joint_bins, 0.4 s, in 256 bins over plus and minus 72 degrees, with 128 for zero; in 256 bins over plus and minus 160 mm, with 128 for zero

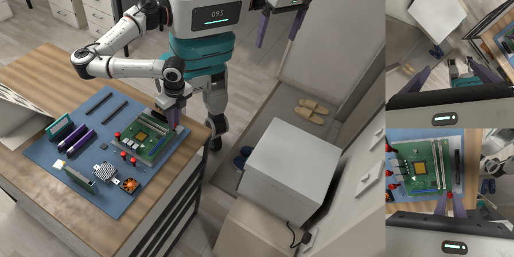R joints 74 60 -69 119 -93 100 -145, 394 -261 77, 0 0 -100, -38 93 0, 18. L joints 128 36 -86 103 128 -107 75, 346 136 327, 0 0 -100, 0 -100 0, 128. Torso joints 359. Base. Camera 1029 -497 903, -56 28 -78, 38 92 6

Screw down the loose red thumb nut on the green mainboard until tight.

127 128 129 127 128 128 148 0 128 128 128 128 128 128 128 255 128 128 128 128
